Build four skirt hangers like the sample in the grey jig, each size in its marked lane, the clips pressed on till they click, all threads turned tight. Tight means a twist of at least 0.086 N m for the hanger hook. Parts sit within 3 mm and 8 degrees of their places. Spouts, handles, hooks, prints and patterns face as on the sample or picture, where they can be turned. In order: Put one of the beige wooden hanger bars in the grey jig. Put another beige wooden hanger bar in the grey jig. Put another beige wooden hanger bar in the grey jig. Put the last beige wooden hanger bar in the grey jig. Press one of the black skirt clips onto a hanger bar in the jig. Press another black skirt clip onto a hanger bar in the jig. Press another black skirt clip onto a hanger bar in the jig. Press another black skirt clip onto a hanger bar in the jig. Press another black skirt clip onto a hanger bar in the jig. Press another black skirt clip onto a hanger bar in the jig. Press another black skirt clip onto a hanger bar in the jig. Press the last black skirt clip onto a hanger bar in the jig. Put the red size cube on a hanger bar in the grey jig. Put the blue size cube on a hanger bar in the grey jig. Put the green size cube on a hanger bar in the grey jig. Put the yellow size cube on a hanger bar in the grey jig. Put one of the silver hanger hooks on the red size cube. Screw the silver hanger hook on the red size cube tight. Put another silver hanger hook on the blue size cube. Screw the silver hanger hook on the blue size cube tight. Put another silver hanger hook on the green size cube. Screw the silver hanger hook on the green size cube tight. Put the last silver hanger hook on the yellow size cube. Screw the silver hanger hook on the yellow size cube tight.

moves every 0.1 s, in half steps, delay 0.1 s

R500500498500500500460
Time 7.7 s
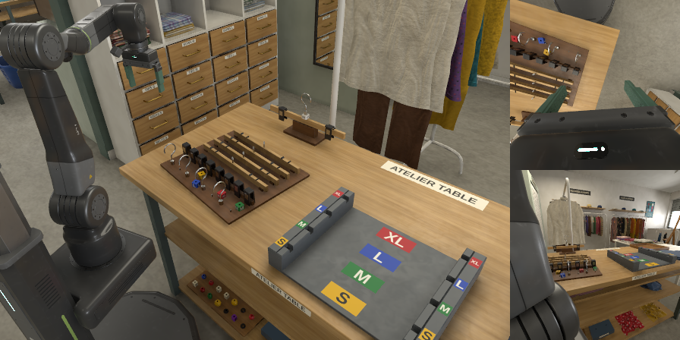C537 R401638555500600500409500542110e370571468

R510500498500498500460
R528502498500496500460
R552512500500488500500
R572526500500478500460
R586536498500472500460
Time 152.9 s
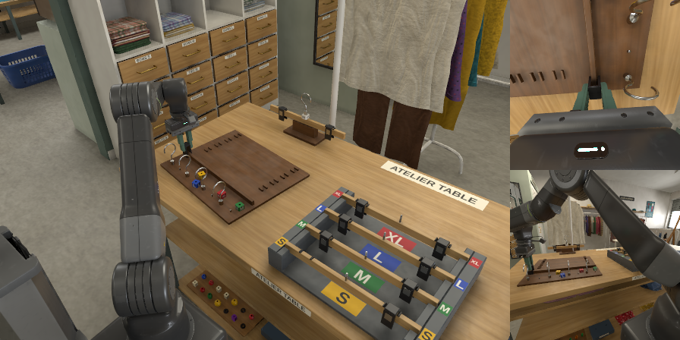C537 R425697554500600500424500435021e420607466

R512412482
R526412462
R540426440500498500500
R550450424
R558474416500498500500
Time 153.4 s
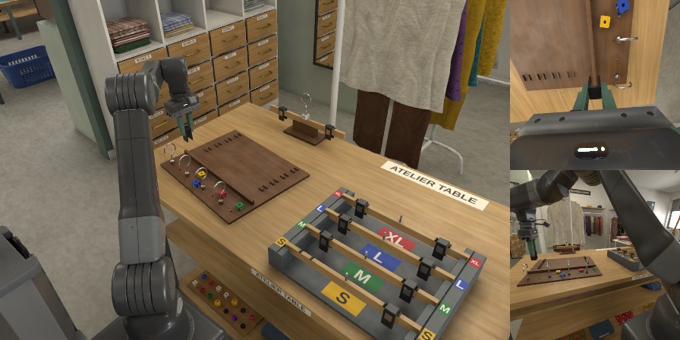C537 R431676546500600501425501434021e423596455

R560488412
R562494410498498500500
R560498410
R560500410500498500500
R562498410
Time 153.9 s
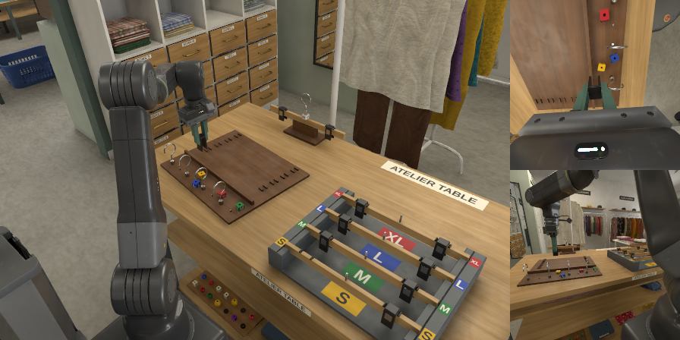C537 R447672522500600500426500433021e431583436

R562498410500498498500
R560498410
R560498410498498500500
R562498412
R562498412500498500500
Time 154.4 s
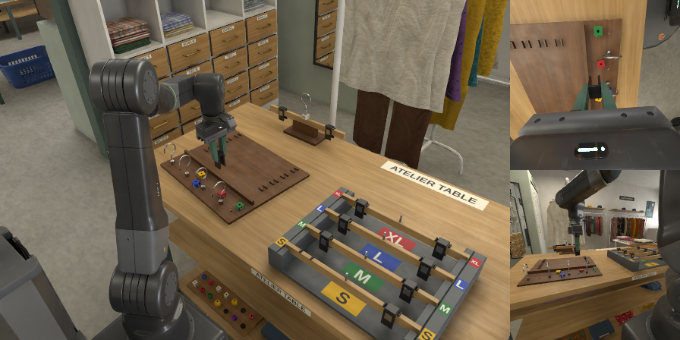C537 R464672497500600501427500432021e436575418

R560498410500498498500
R560498410
R562498412
R562498412498498500500
R560500412
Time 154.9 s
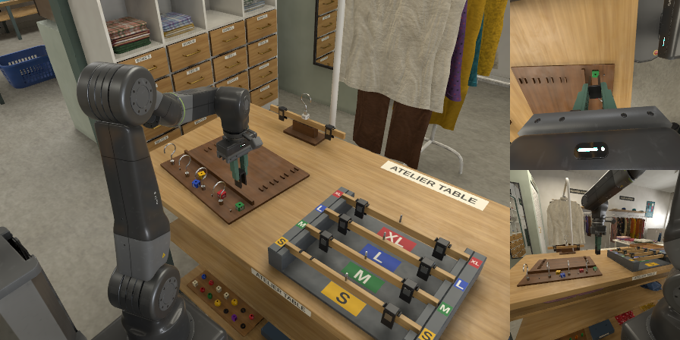C537 R481672473500600501428501431021e437572403

R560500412500498498500
R562498412500498498500
R562498412
R562500414498498500500
R562500414
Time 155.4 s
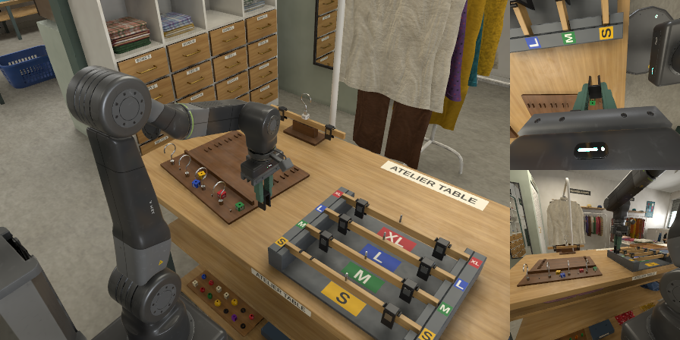C537 R498672448500600501429501429021e437570394

R562500414498498498500
R560500414
R556504422500498500500
R550508432500498500500
R540512444
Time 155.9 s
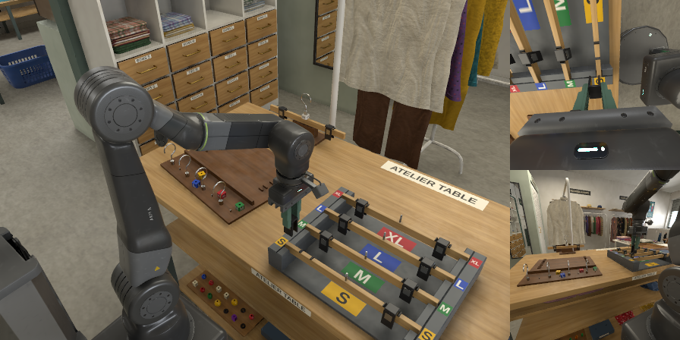C537 R515673424500600501431501428021e440571392

R530516458
R518520474
R510518488
R504510496
hold
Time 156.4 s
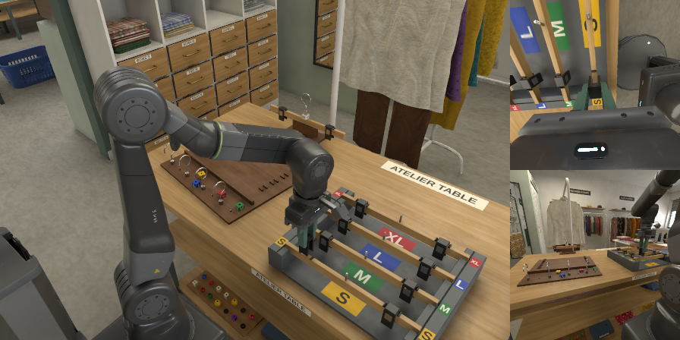C537 R522678414500600501431500428021e446571393

R498500500
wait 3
R498500502
R498500504
hold
hold
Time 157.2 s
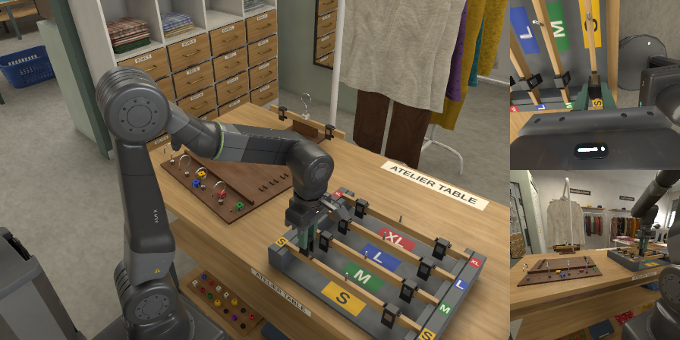C537 R522678414500600501431500428021e446571393

hold
R498510500
R498520498498498498500
R500526498
R498530500500500500500
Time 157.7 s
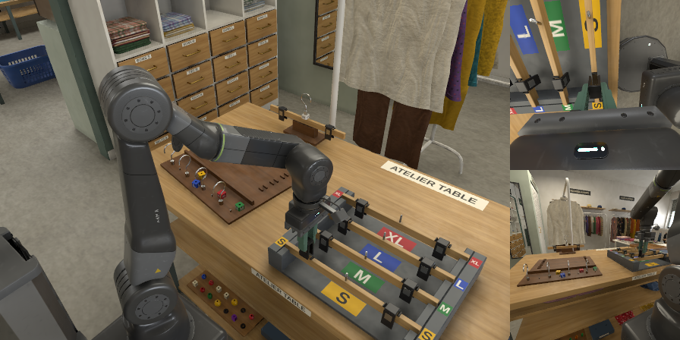C537 R522681414501600500432500427021e447572394

R498532500
R500530500
R498530500
R498530500
R500524500
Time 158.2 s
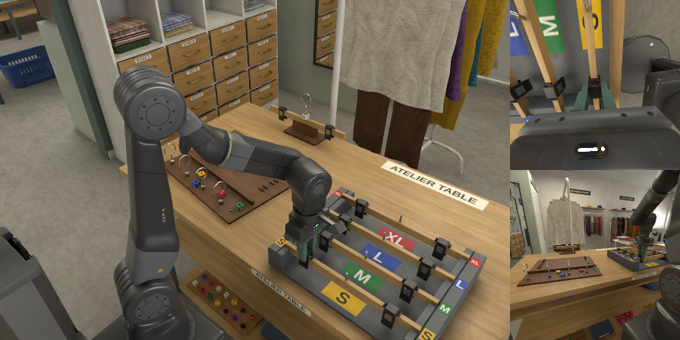C537 R522690414500600500431500427021e452573396

R498520500
R498520500
R498526500
R498528500
hold
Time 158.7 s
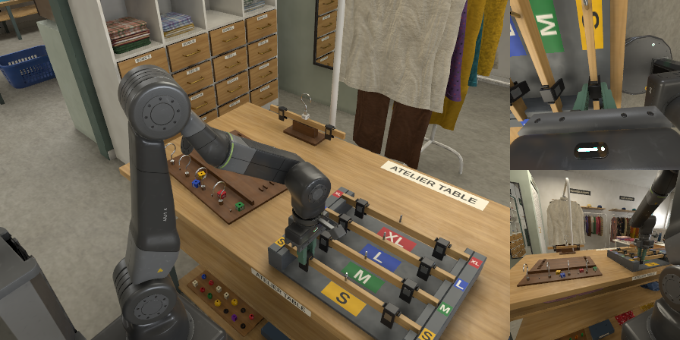C537 R522692414501600500431501427021e454573397

hold
R498514500
R498502500500500500517
R498500500
hold
hold
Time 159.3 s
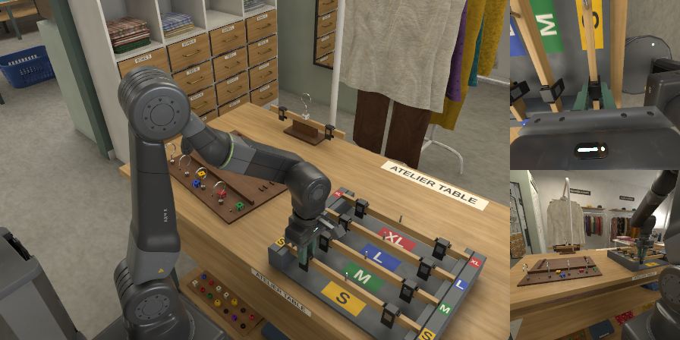C537 R522692414501600500431501427022e454573397

hold
hold
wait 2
R500480500
R498458502
R490440510
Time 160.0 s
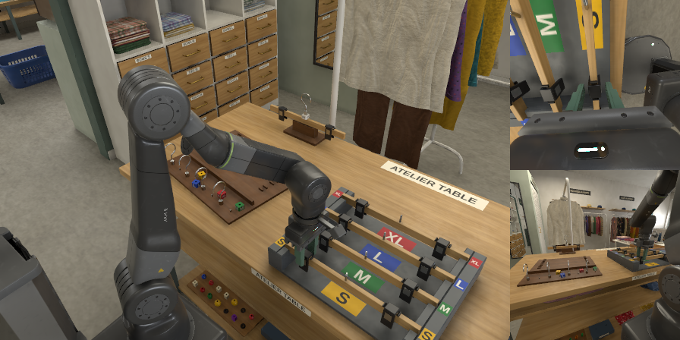C537 R522691414501600500431501427038e453573397

R482432522
R464440544
R448456566
R440470578
R438478580500500502500
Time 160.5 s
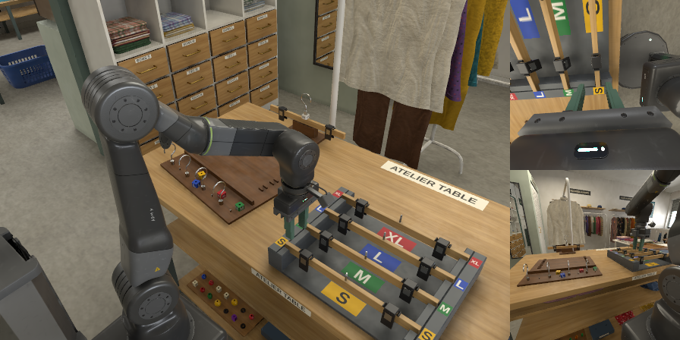C537 R514675424501600500431501427038e440571392

R436480582
R436478582
R436478582
R438478582
R438480582
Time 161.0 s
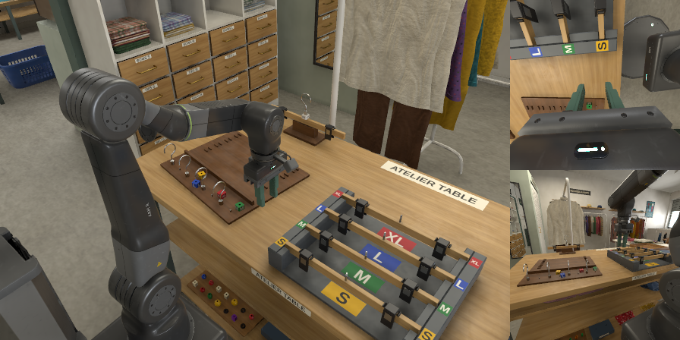C537 R497669447501600500431500427038e435570391

R436480582
R436480582
R438478584
R438480582
R440480580
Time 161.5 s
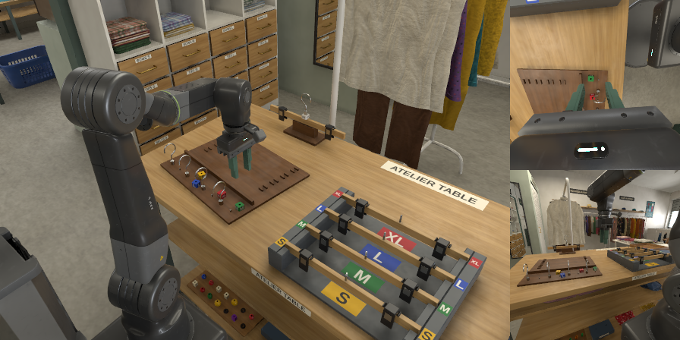C537 R480663469501600500431500427038e435571396

R444484572
R452494564
R460522552
R468552540
R478578528
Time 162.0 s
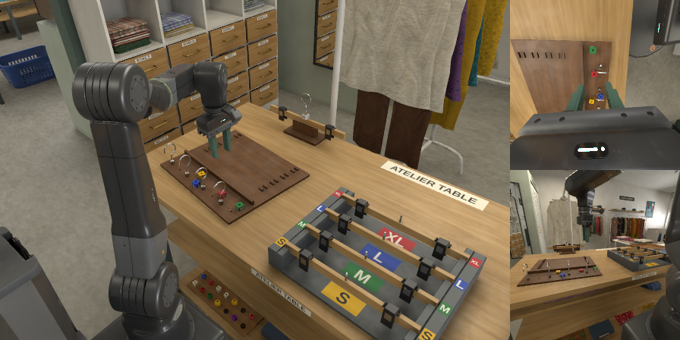C537 R465662488500600500431500427038e434572407

R486592518
R494590508
R496580504
R498566500
R498554500500498500500
